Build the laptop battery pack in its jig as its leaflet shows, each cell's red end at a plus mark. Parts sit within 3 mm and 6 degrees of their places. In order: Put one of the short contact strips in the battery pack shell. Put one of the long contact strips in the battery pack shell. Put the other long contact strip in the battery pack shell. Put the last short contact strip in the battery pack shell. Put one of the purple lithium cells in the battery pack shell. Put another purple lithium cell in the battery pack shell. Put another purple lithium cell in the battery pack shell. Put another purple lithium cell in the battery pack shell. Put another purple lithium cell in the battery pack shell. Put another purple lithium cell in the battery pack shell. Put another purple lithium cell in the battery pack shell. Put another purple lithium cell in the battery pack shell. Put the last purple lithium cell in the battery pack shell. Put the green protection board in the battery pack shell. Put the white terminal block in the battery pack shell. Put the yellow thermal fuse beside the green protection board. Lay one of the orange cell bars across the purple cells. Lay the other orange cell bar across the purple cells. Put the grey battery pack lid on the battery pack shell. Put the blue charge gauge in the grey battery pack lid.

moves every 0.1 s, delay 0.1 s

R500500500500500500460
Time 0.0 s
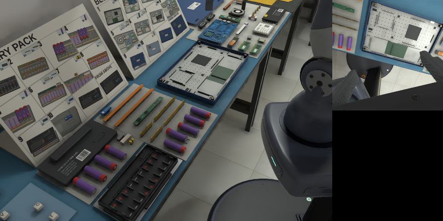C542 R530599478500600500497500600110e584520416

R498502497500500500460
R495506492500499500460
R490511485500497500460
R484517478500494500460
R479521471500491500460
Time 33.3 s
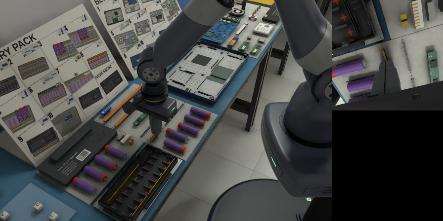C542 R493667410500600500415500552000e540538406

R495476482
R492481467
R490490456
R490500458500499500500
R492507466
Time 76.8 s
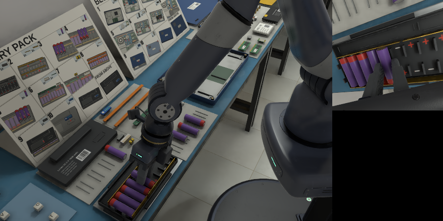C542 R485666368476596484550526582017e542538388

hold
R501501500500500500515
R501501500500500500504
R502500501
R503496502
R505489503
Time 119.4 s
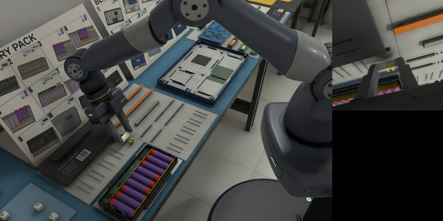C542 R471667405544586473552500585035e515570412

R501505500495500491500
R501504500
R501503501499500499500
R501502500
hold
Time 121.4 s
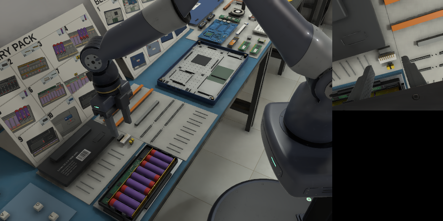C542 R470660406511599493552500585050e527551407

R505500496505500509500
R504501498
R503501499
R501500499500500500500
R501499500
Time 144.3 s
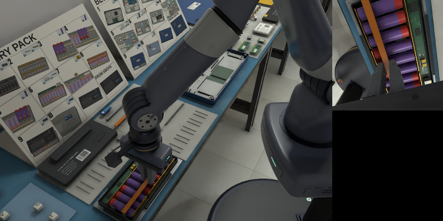C542 R489664366500600500415500552009e541540383

R500502500
R500502500
R500502500
R501503500
R500502501
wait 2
R500500501
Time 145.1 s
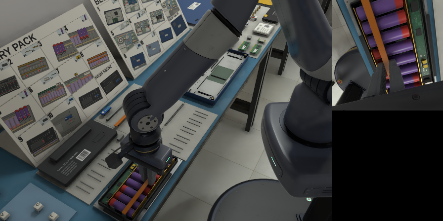C542 R489665366500600500415500552009e540541383

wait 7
R500499501500500500514
R500499501500500500507
R501500501
hold
R501498500
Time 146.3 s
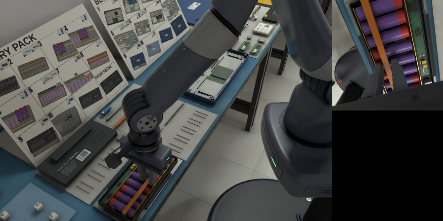C542 R489665366500600500415500552016e540541383

R500493500
R499488504
R496484518
R492483533500500500520
R489489547
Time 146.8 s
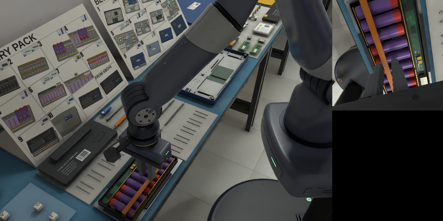C542 R488660369500600500415500552016e542538385

R487495556
R487498558
R488498557
R489499556
R489500555
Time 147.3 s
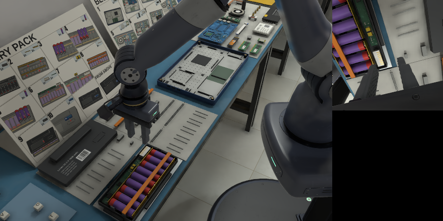C542 R481657398501600500415501552036e540538400

R488500555
R489500554
R491502549
R493504540
R495505528
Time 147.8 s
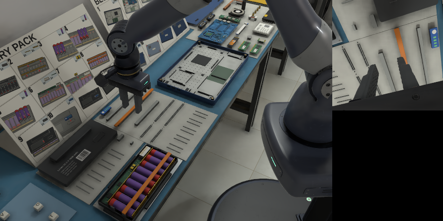C542 R475658427501600500415501552036e536543414

R496505518
R498504508
R500503503500500501500
hold
R501500500
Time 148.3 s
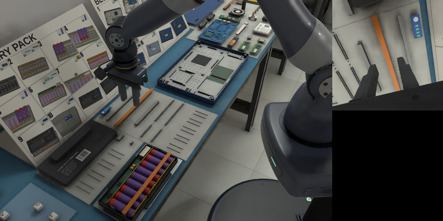C542 R472660436500600500414500552036e534546419

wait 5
R501499499
hold
hold
R501500501500500500484
R503500503
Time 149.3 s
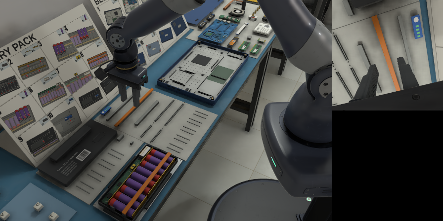C542 R472660435500600500415500552036e534546419

R504501505
R506505508
R507510511
R506513508
R503514504
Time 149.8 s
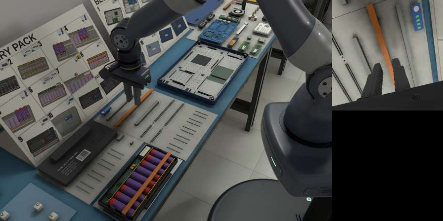C542 R475664439500600500415500552020e534547421

R502512501
R501508500
R501503499
R501501499
hold
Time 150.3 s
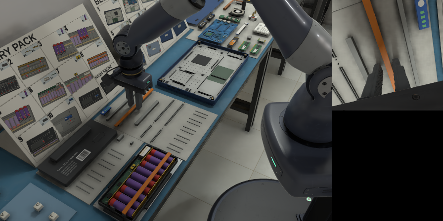C542 R475669440500600500415500552020e532549422

R501501500500500500480
hold
hold
hold
R501498500
R501492500
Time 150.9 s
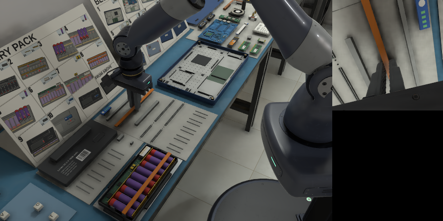C542 R475669440500600500415500552009e532549422

R501485498
R502478489
R504475477
R505481462
R505490449
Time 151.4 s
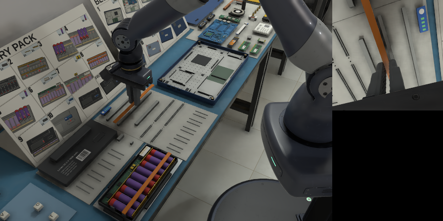C542 R476661435500600500415500552009e536544418

R507497443
R509499440
R509500441
R508499441
R507499440
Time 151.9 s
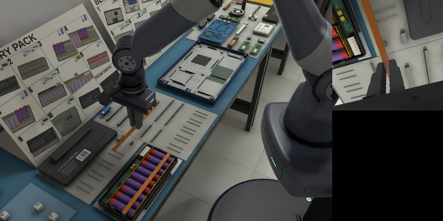C542 R480658405500600500415500552009e539539403

R506500442
R505500448
R504501456
R503504470
R501507483
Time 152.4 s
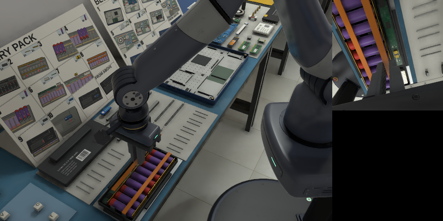C542 R482658375500600500415500552009e540539388

R500506493
R500504498
hold
hold
hold
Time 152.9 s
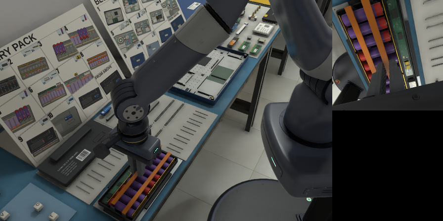C542 R482661370500600500414500552009e539541385

hold
hold
R501499502
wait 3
R500502500
R499505500
R499506501
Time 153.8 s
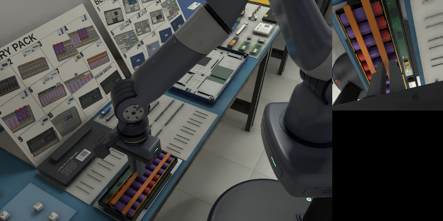C542 R482662370500600500415500552009e538541386

R500505501
R500504501
R501503501
R501502501
hold
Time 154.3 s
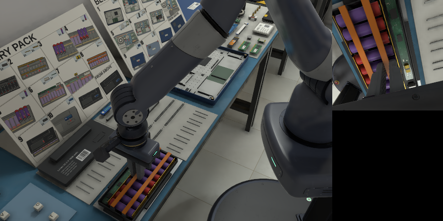C542 R482665370500600500415500552009e537543385

R501501500
R501502501
hold
R501501501
hold
hold
R501499501
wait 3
R501499501500500500515
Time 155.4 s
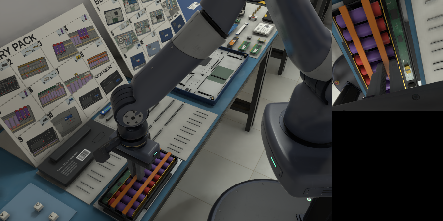C542 R482665370500600500415500552009e537543385

R501499501500500500507
hold
hold
R500498500
R500493500
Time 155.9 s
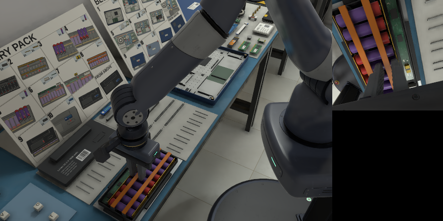C542 R482665370500600500415500552016e537543385

R496486503
R487479510
R475478517500500500528
R462485524
R453494528
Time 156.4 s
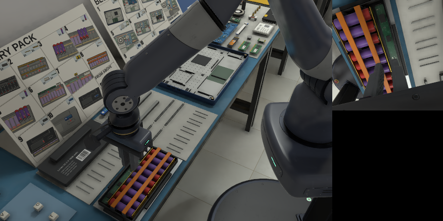C542 R476657374500600500415500552018e537542388

R451499529
R450500529
R451499528
R453499527
R461500524500499501500
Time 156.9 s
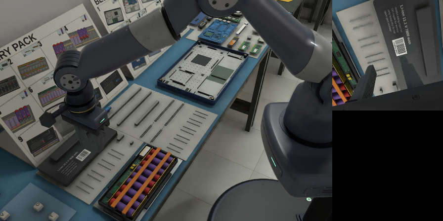C542 R449656389501600500415501552044e523556395

R470501519
R479502513
R488503507
R494502504
R498502502
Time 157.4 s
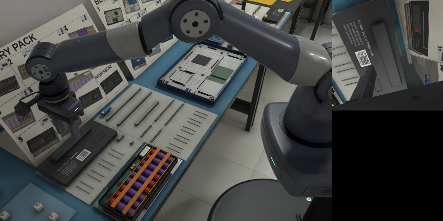C542 R434657398500600500414500551044e514571400

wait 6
R501499500
hold
hold
R502503500500500500494
R502507500
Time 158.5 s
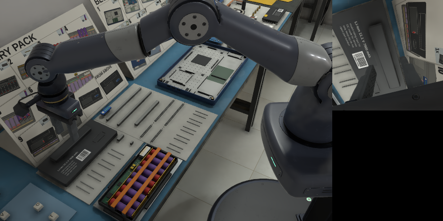C542 R433657398500600500414500551044e514572400

R502513500500501500500
R502517501
R502515501
R502509500
R502504500
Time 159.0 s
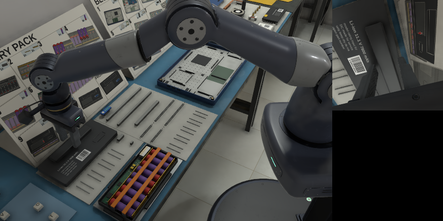C542 R434664398500600500415500552038e513575400

hold
R501500501
R501500501500500500462
hold
hold
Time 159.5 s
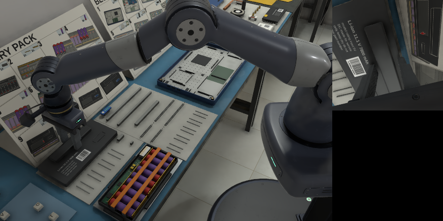C542 R434666398500600500415500552036e513575400

hold
R501498500
R501493500
R502487499
R510479495
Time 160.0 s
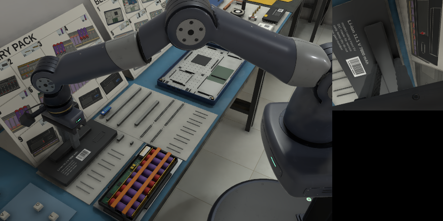C542 R434665398500600500415500552025e513574400

R520475489
R533479482
R542489476
R546496474
R547500473
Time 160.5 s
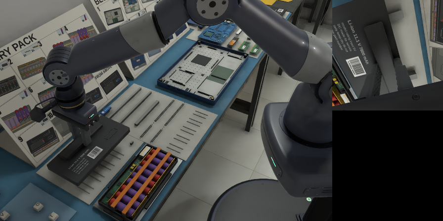C542 R447656391500600500415500552025e522557396

R547500473
R544499475
R537500479
R530502483
R521502489
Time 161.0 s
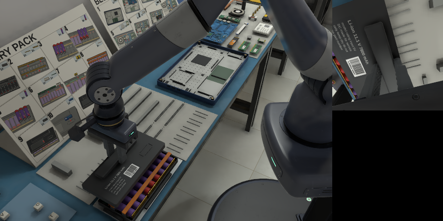C542 R471656377500600500415500552025e535544389

R514502493
R508502496
R503502499
hold
hold
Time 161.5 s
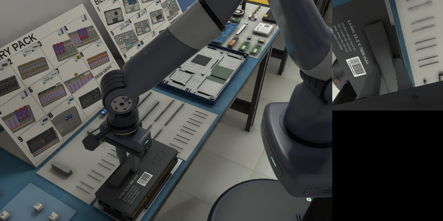C542 R477658373500600500414500552025e538542387

R501499501
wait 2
R501501502
R502503503
R502505502
R501505501
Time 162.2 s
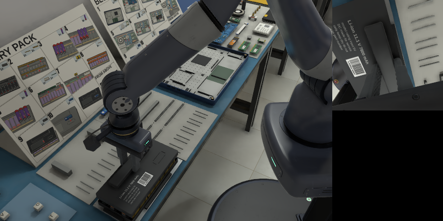C542 R478659373500600500415500552025e537542387

R501505500
R501504501
R502503500
R502503500
R502504501
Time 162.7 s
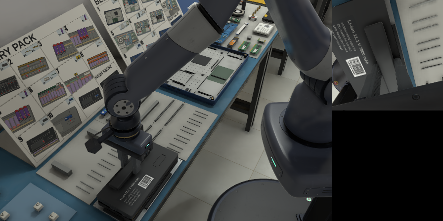C542 R478661373500600499415500552025e536543387

R501504502
R501503502
R501504502
R501506502
R501507502
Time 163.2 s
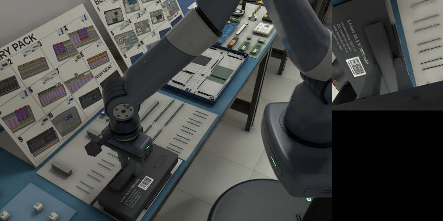C542 R478663373500600500415500552025e535544387

R501507502
R501507502
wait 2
R501504502
R501502502
R501500502
R501499502500500500514
R501498502500500500511
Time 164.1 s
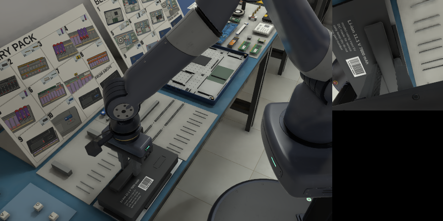C542 R478663373500600500415500552025e535544387

hold
R500499501
R500498501
R501493501
R501488503
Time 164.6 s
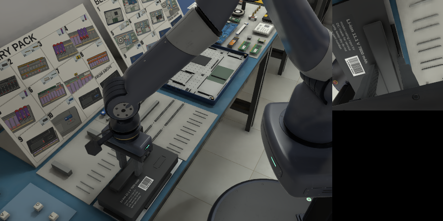C542 R478663374500600500415500552036e535544387

R496487515
R490489530
R484493542
R481497548500500500496
R481500551
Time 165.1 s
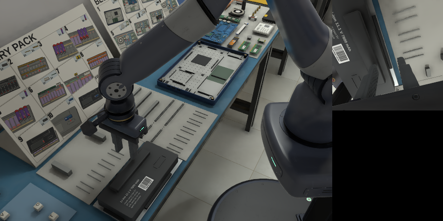C542 R473657385500600500415500552036e536542393

R483501551
R481500552500501500500
R479499553
R478499553
R478500552501501501500
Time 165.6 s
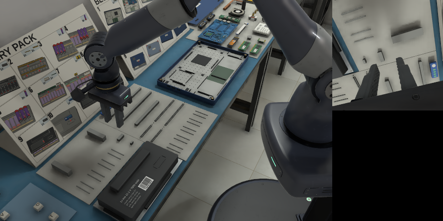C542 R462657413501600499415501553032e530548407

R483501543
R488502535
R492503523
R495503514
R498503506
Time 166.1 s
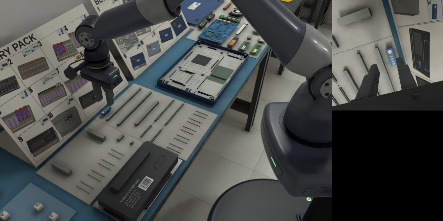C542 R453658434500600500415500553032e525557418

R499502503
R500502501
hold
hold
hold
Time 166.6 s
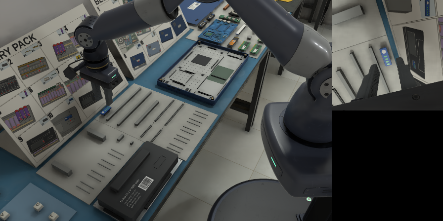C542 R452660436500600500415500553032e524558419

R501502498500500500492
R501507497
R502513497
R502515498
R501513499
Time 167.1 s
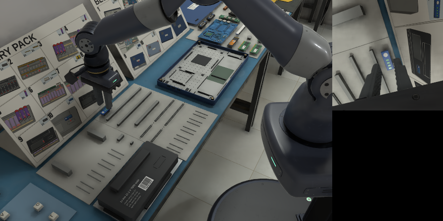C542 R453664435500600500415500553024e523560419

R501510500
R501505500
R501501500
hold
R501500499500500500476
hold
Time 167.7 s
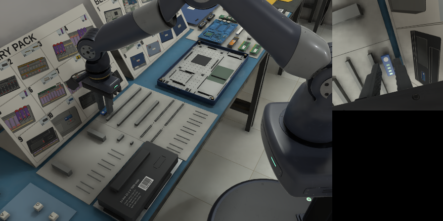C542 R453668435500600500415500553024e521562419

hold
hold
R500498500
R500493500
R501485499
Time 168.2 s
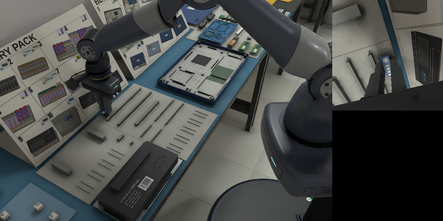C542 R453668435500600500415500553013e521562419

R506475492
R513470483
R524477468
R532487456500499500500
R534495452
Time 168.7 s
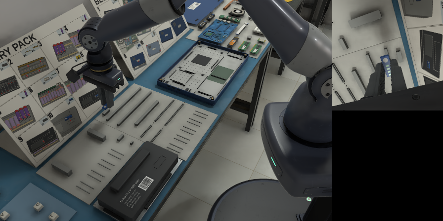C542 R458657427500600500416500553013e528551414

R535499452
R536500454
R538499453
R538498453499499499500
R537498454
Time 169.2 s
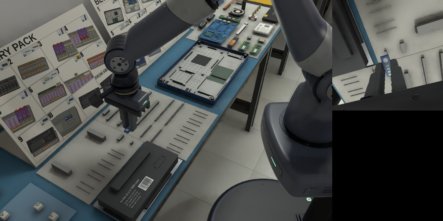C542 R477656401500600501415499553013e539539401

R534499460
R528501469
R521504478
R514506485500500500500
R508506492
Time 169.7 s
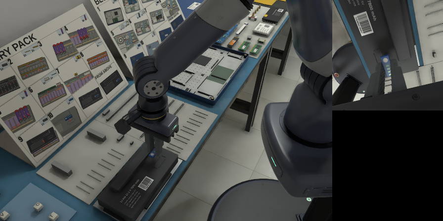C542 R493656381500600500415500552013e548533392

R503504498
R501502501
hold
hold
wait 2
R500502501
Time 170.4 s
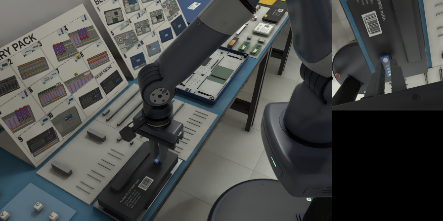C542 R495658379500600500415500552013e547534390

R500504501
R500505501
R501504501
R502503501
R502502501
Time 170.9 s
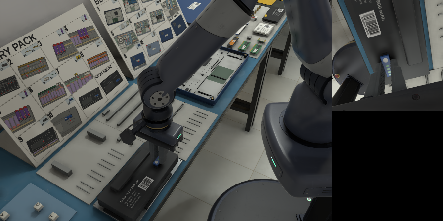C542 R495661380500600500415500552013e546535390

R501502501
R501502500
R500501500
R500501501
R499501501
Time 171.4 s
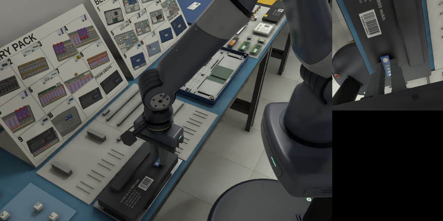C542 R495662379500600500415500552013e545535390

R500501500
R500501499
R500501499
R500502500
R501502500
